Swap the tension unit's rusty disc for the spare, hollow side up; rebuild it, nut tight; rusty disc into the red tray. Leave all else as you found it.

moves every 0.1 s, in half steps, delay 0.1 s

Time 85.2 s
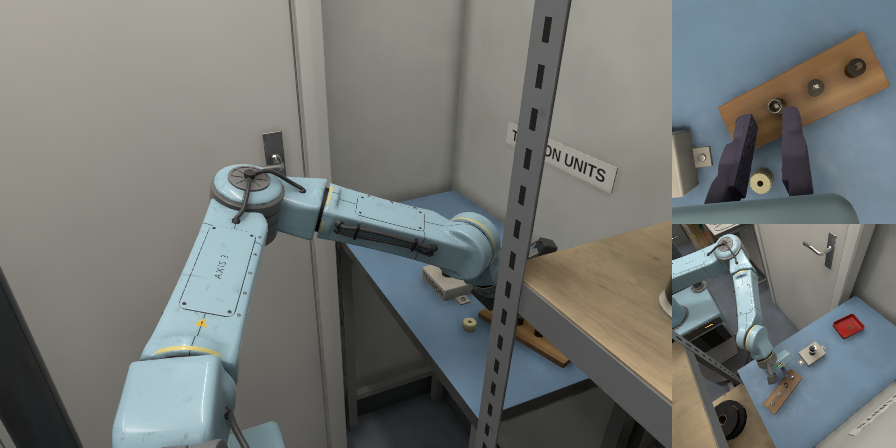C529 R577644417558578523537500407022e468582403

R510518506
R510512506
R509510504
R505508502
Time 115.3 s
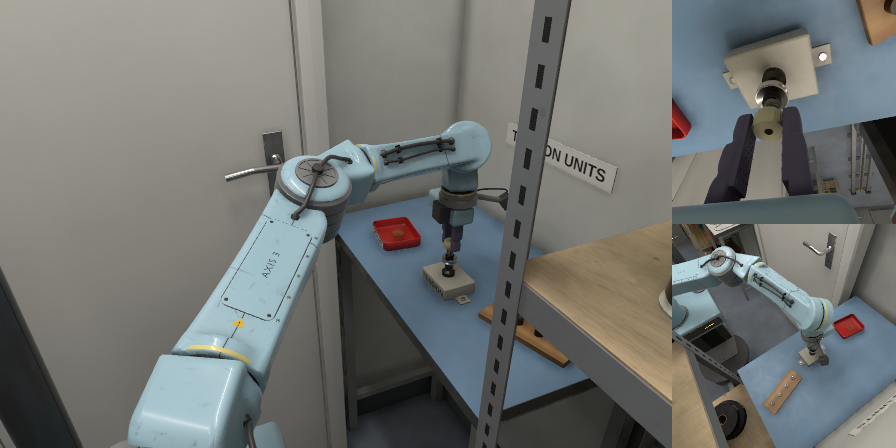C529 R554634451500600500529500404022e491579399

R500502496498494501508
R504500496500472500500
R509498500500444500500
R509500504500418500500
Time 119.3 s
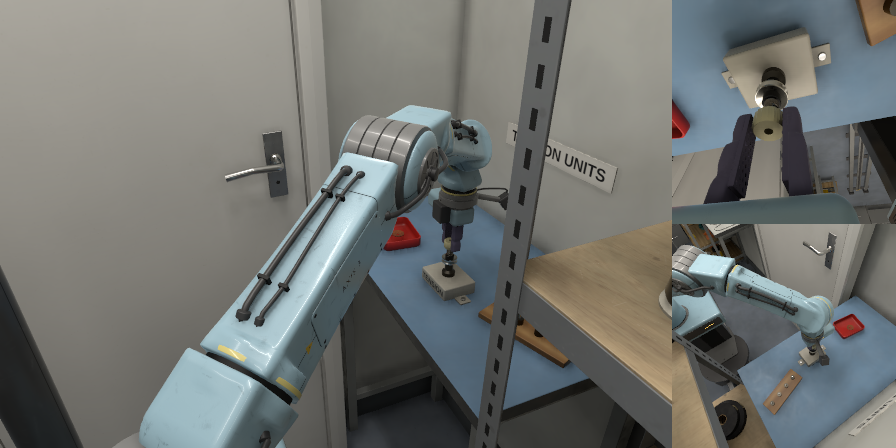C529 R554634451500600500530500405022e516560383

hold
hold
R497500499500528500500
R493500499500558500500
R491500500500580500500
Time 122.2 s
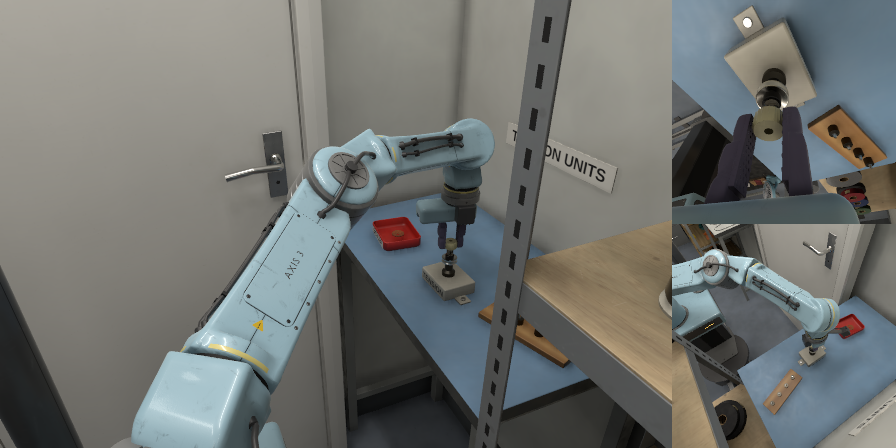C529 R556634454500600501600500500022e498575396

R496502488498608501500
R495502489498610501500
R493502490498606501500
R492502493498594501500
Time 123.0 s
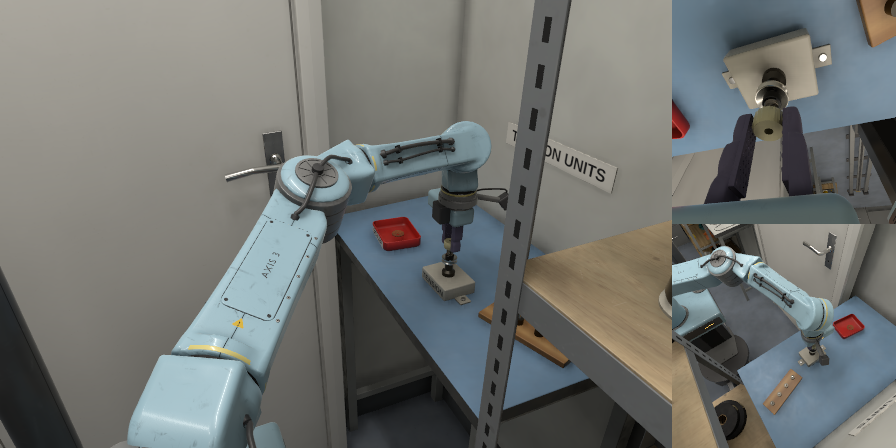C529 R554634451501600500530500405022e491579399

hold
R499502498498498501510
R499502498498498501508
R500502496498496501500
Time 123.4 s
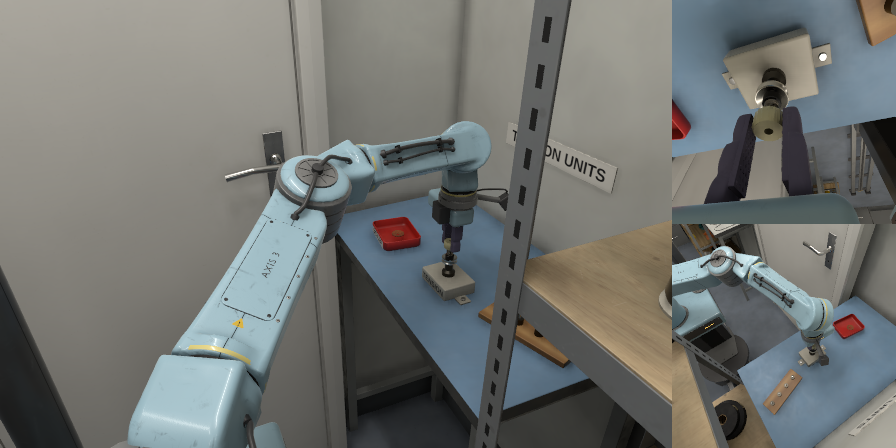C529 R554634451500600500529500404025e491579399

R504500496500474500500
R508498498500448500500
R509500504500420500500e520494495
R511502508500400500500e525496492
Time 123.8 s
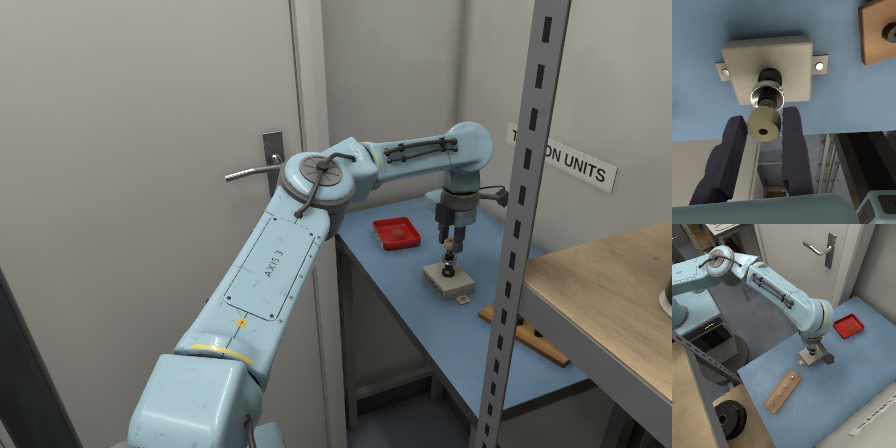C529 R555634451500600500555500416031e492578399

R508500512501394502500e530494489
R506498513501392502500e530494489
R505498513502390499500
R500500513502388499500
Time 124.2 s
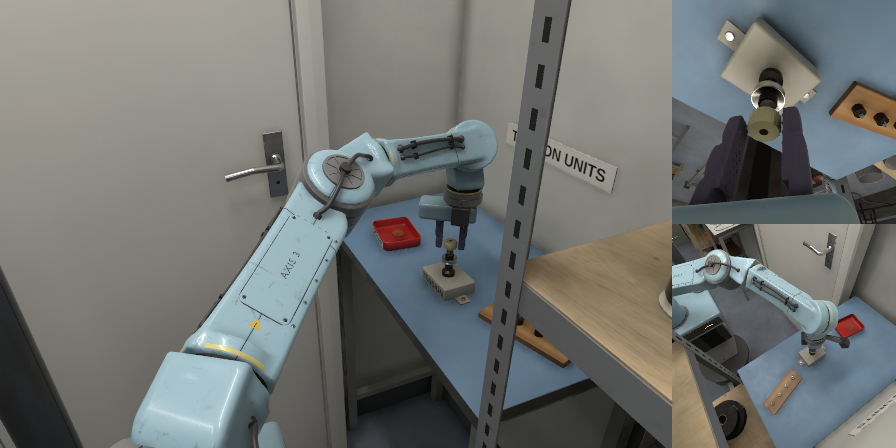C529 R556634453500600500598500482031e497577397

R498500514500388500500
R496500513500390500500
R493500513500390500500
R489498510500390500500
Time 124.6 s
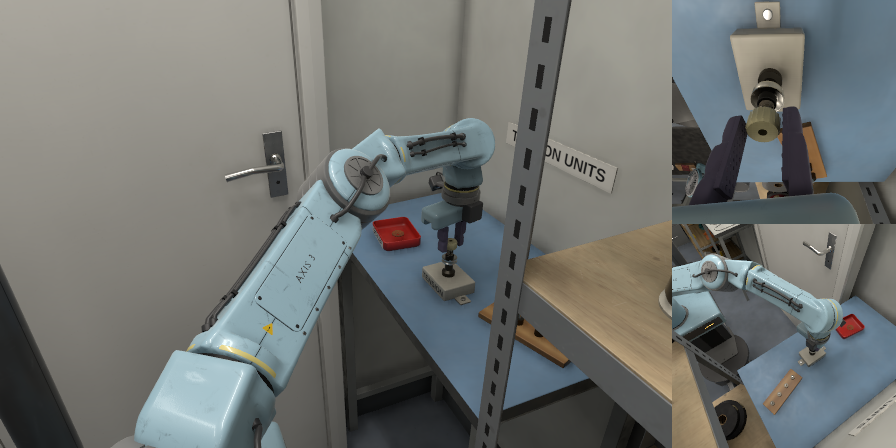C529 R556634456500600500579500562031e502576395

R487500506500392500500
R487500505500394500500
R487500502500396500500e495490498
R488500499500396500500e493486499
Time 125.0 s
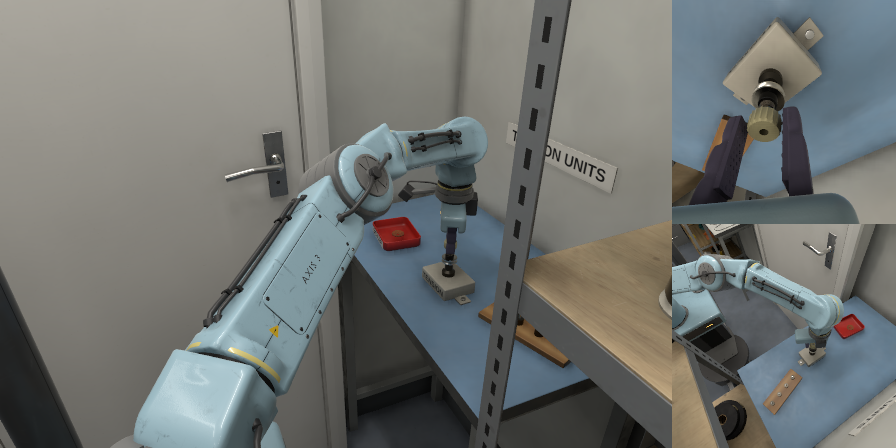C529 R553634458500600500510500600031e503574394

R485500496500394500500e494476496
R487500496500394500500e496474493
R489500492500394500500e498474492
R492500488500392500500e500472491
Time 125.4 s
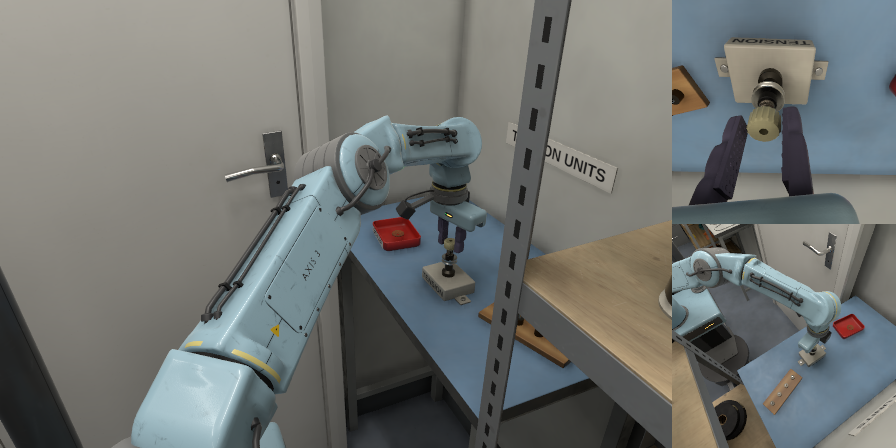C529 R551634457500600500435500576031e502569393

R494498487501392502500
R495500487501390502500
R498500487502392499500
R502498486502392499500
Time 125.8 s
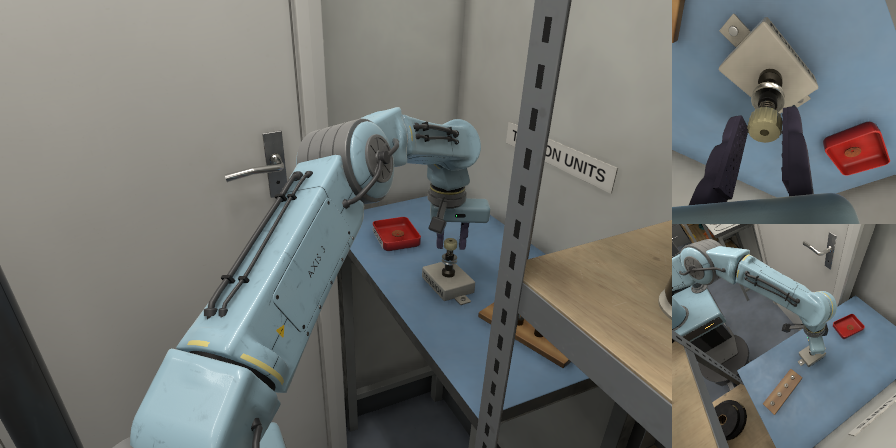C529 R549634454500600500400500504031e503563390

R504500487500388500500
R508500489500390500500
R509500491501392502500e520492486
R512500492503394501500
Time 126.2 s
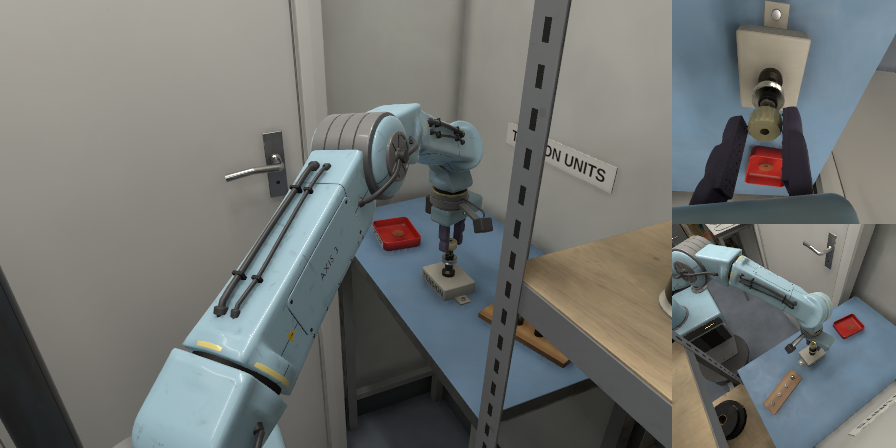C529 R550634451500600500430500428031e508559386

R511500495502402499500
R511498499500420500500
R508498503500446500500
R504502503500476500500
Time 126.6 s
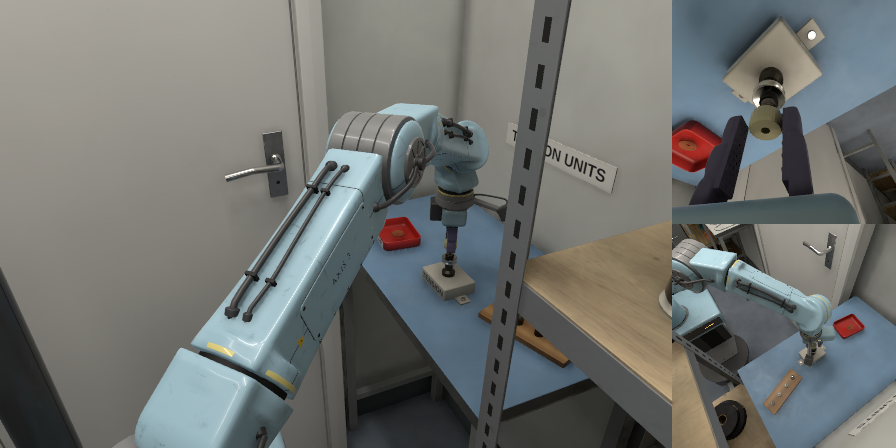C529 R553634451500600500490500400031e512559384

R501502502500494500469
hold
hold
R498500501
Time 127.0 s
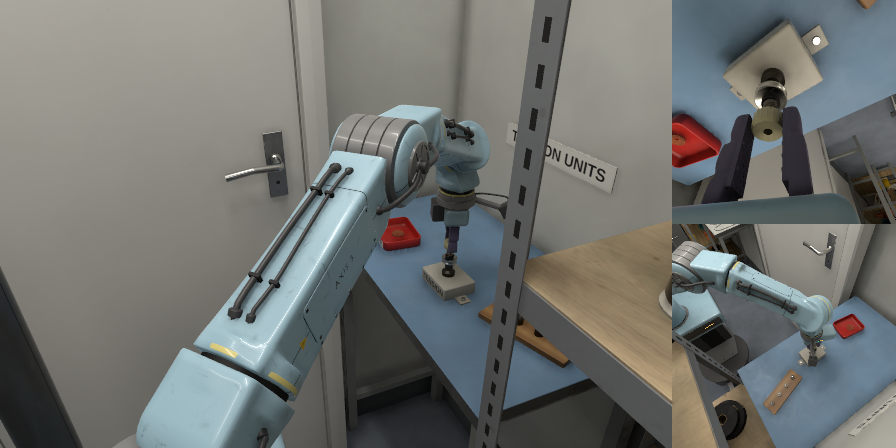C529 R553634451500600500496500400023e513559384

hold
hold
hold
hold
R496500500500528500500
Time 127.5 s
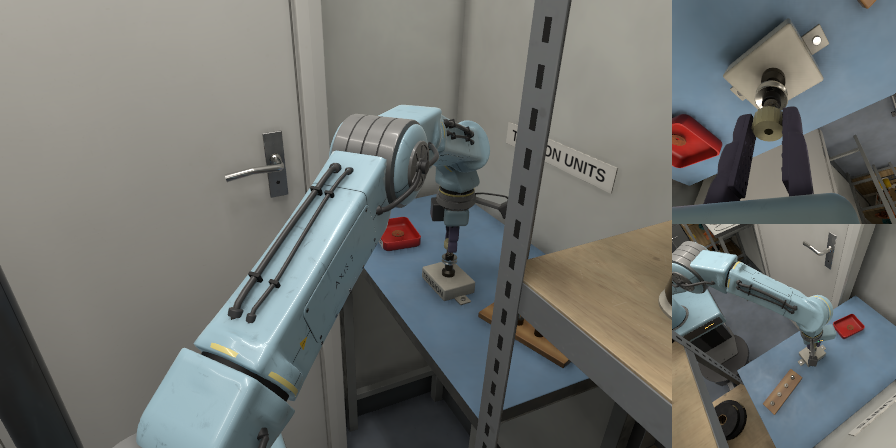C529 R553634451500600500496500400023e513559384

R494500501500560500500
R491500505500584500500
R491500505500598500500
R490500507500604500500
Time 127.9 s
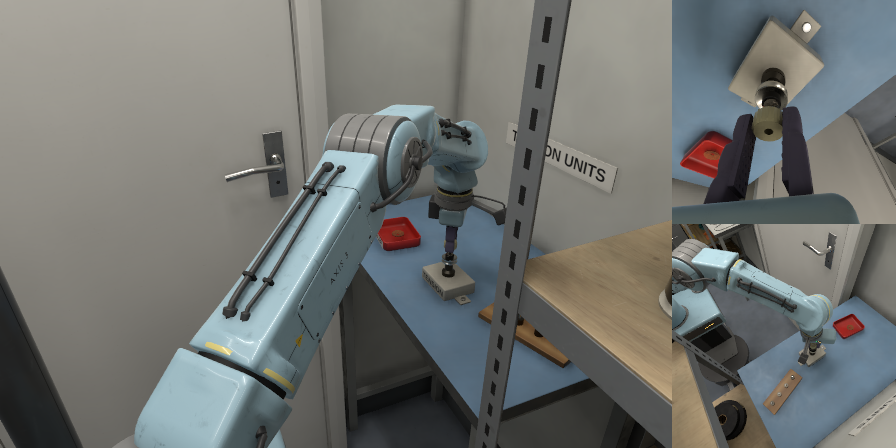C529 R552634451500600500457500410023e511559385

R493500508500606500500
R495500512498606501500e474518520
R497500513498606501500
R499500512497606499500
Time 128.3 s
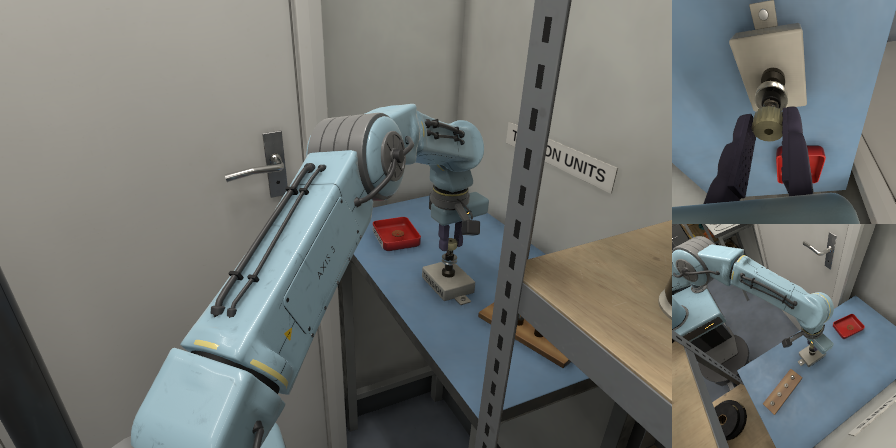C529 R550634453500600500405500468023e506561388

R502500513498608501500
R504500512500606500500
R507500510500608500500
R509502509498606501500
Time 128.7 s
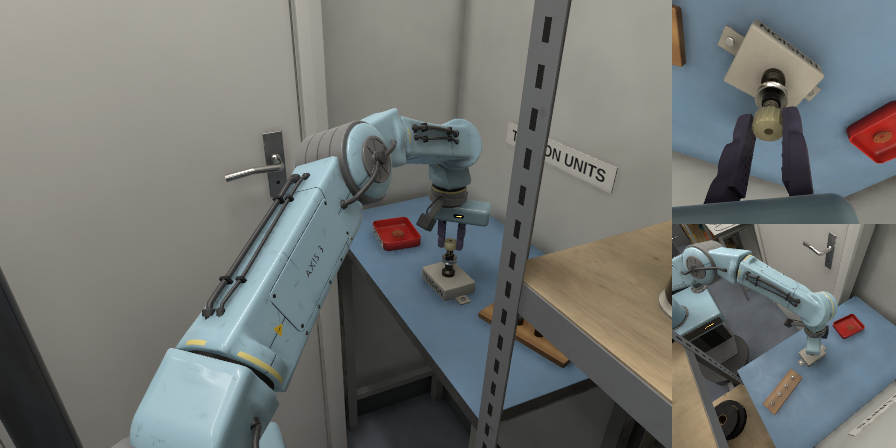C529 R550634455500600500411500546022e503565391

R511502508498606501500
R512502505500608500500
R513502503499608498500
R513502500499608498500e498524510
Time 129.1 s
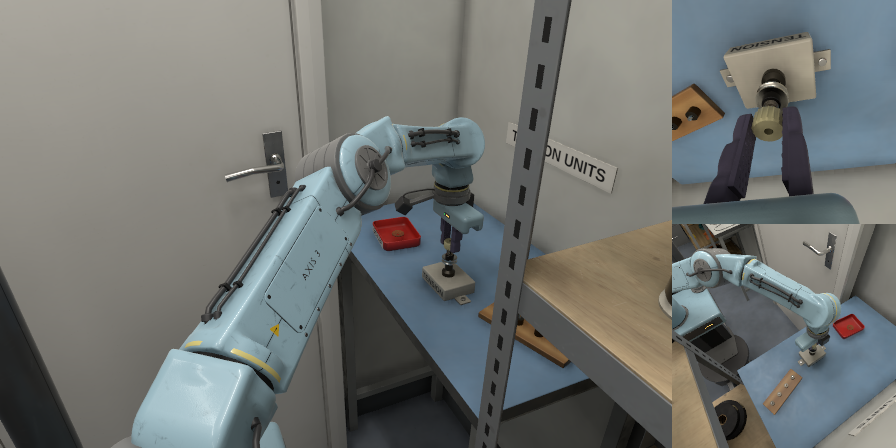C529 R552634456500600500472500596022e502570393

R513502498500608500500e496522509
R512502496498608501500
R510502493498606501500
R509502491498608501500
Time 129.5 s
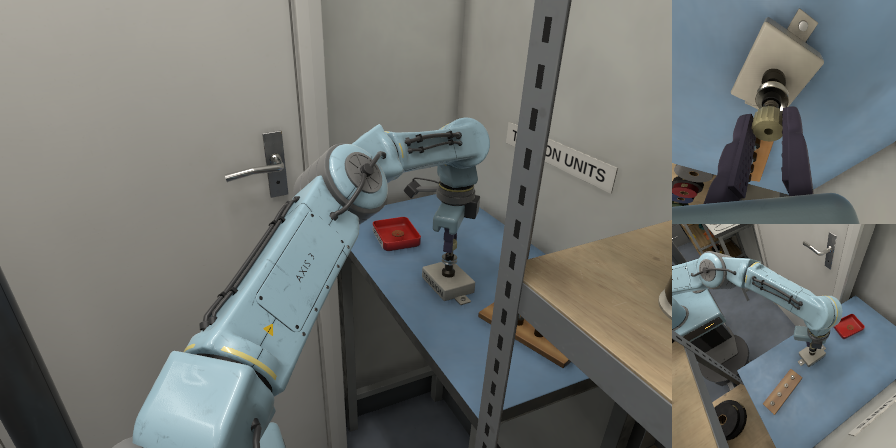C529 R554634456500600500551500586022e501574395

R508502489498610501500
R505502488498612501500
R503502487498612501500
R500502487498610501500
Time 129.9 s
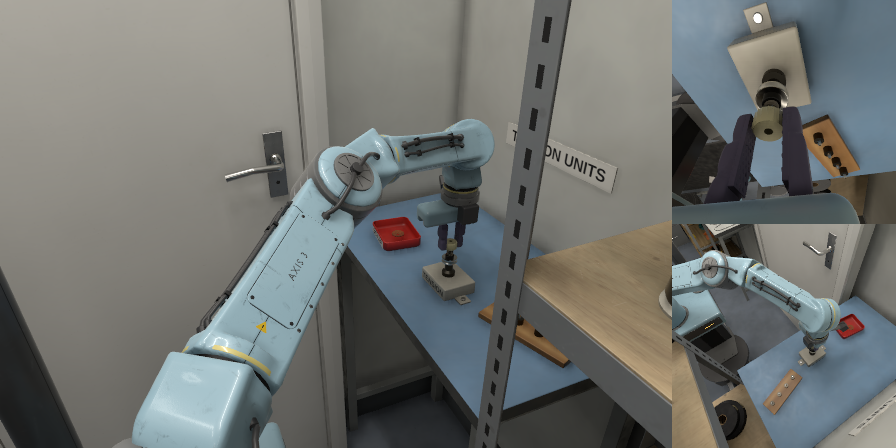C529 R556634455500600501598500520022e499575396

R498502487498612501500e477514512
R495502489498612501500e475518513
R494502492498592501500
R495502494500572500500
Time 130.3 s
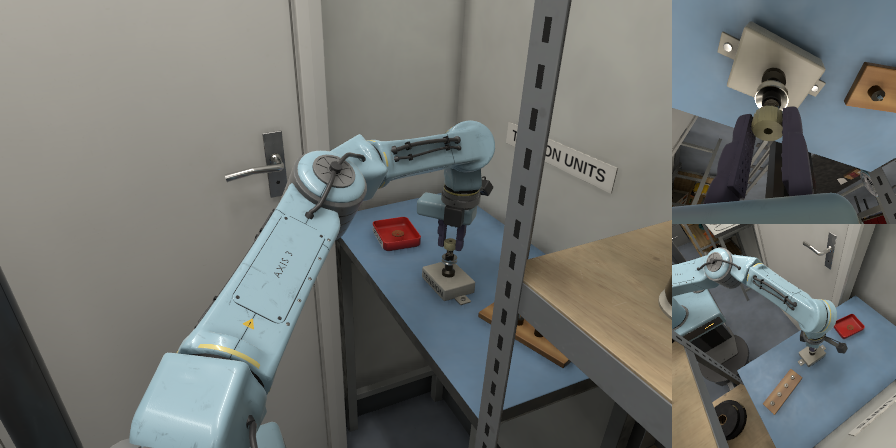C529 R555634452500600500581500442023e494577398

R496502497500542500500
hold
hold
R500502500500510500500
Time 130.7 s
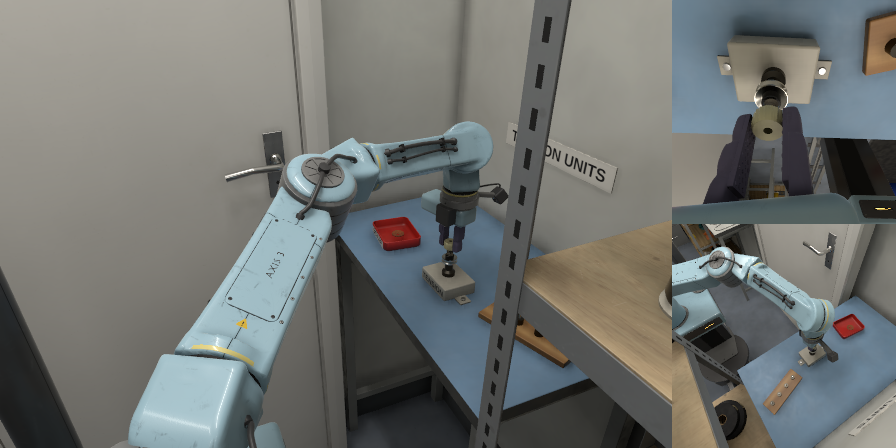C529 R554634451500600500558500419023e492578399

R499502498500520500500
R499502498500524500500
R499502498500522500500
R500502500500514500500
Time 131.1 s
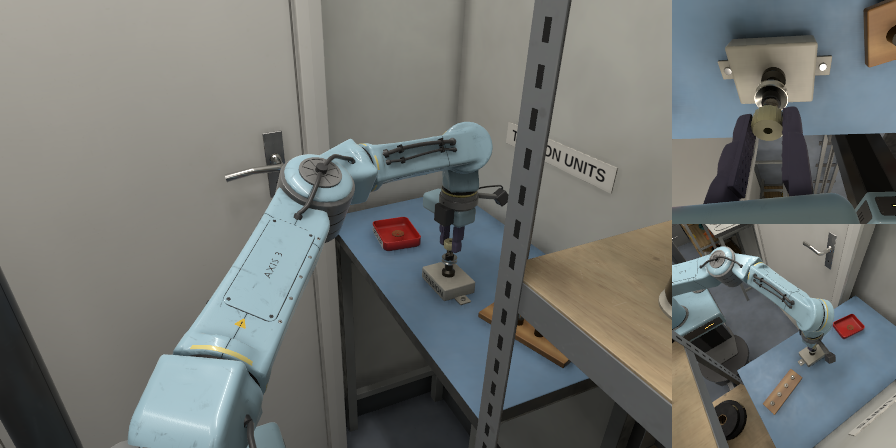C529 R554634451500600500548500412023e491579399

hold
hold
R502502499500502500517
hold
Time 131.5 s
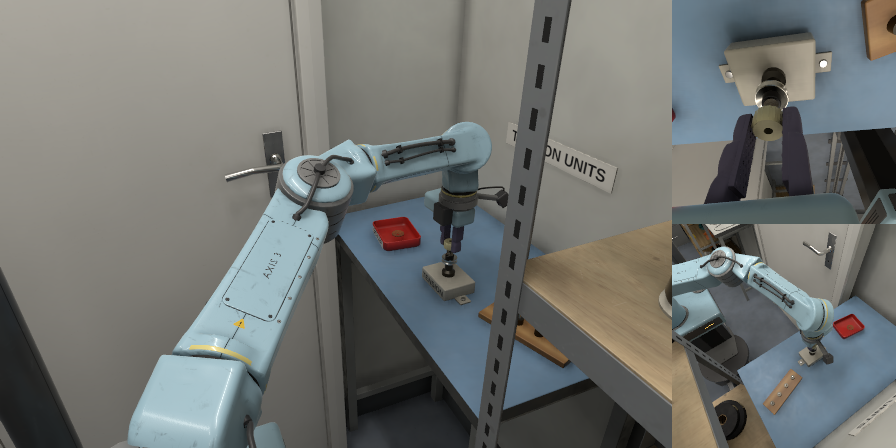C529 R554634451500600500543500410022e491579399

R501500497
hold
R500498500
R500496500
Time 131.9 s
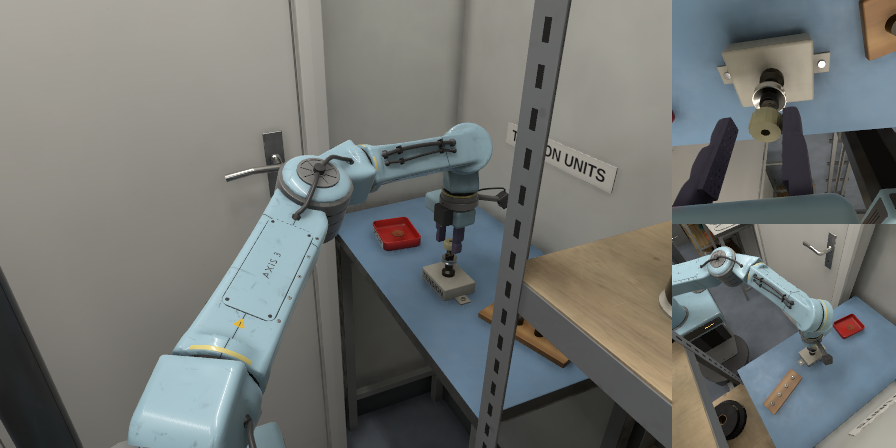C529 R554634451500600500543500410040e491579399

R500488500
R500476500
R499466498500500500510
R496448493
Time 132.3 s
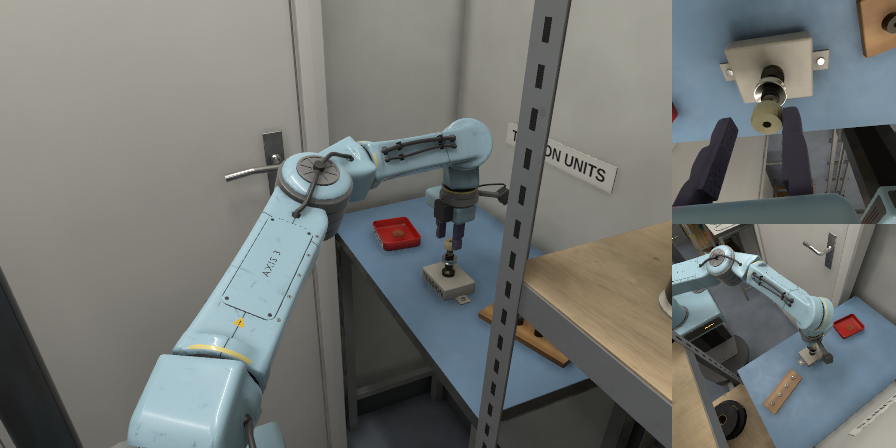C529 R554632451500600500543500410040e491577399

R491432487
R478434471
R468442458
R470456459498500501500e448458495
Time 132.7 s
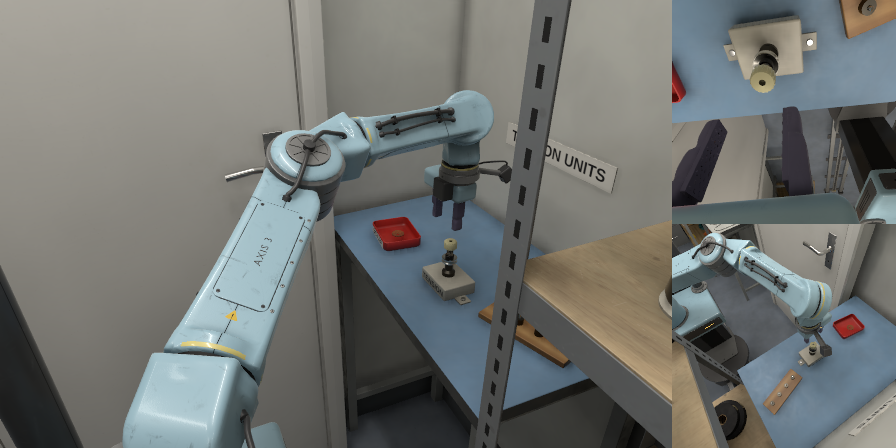C529 R552619447500600501543500410050e487568397

R480472470
R491488487
hold
R502500499
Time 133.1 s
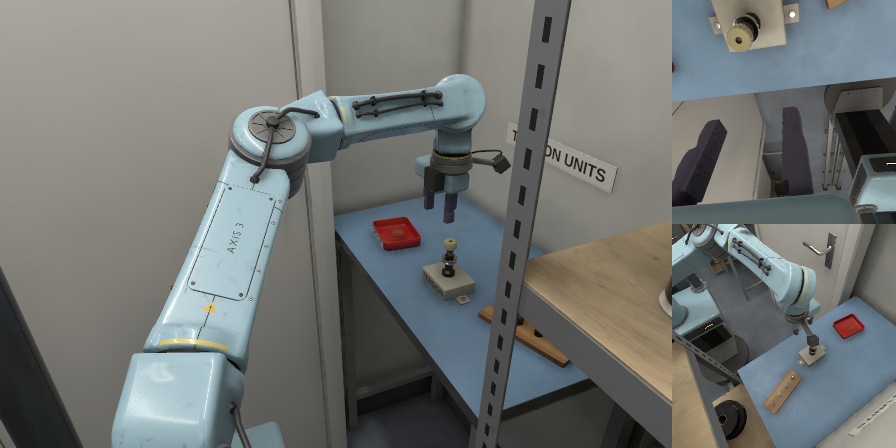C529 R547612441500600500543500410050e479561396

hold
hold
hold
hold
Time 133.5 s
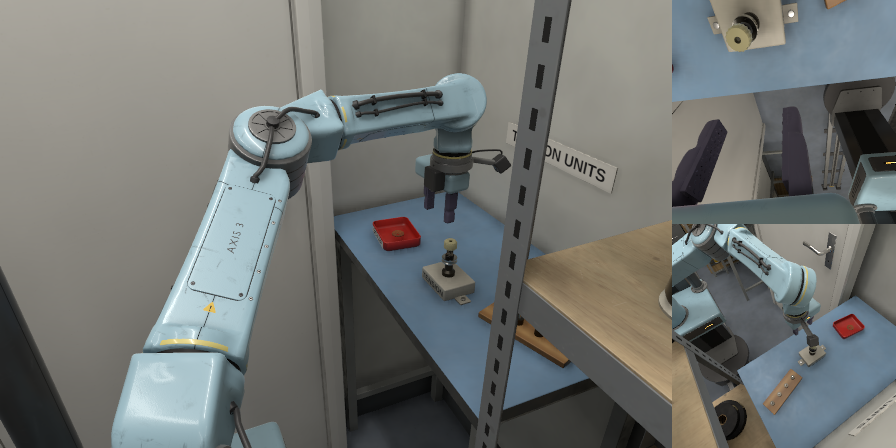C529 R547612441500600500543500410050e479561396

hold
hold
hold
hold
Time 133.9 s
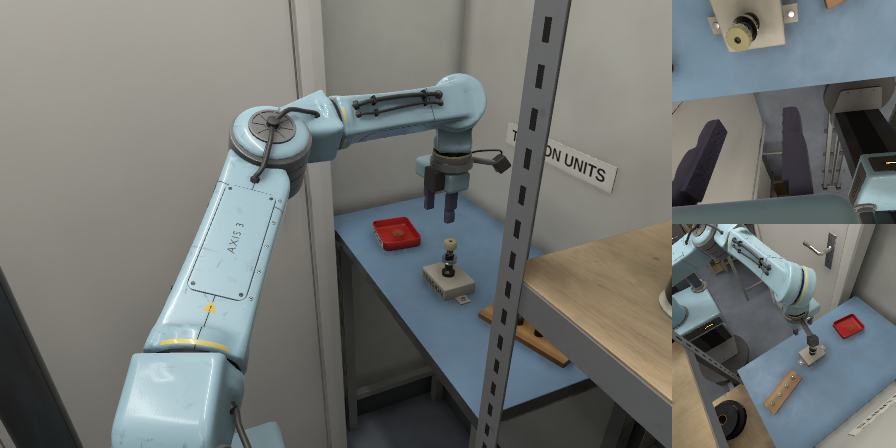C529 R547612441500600500543500410050e479561396

done
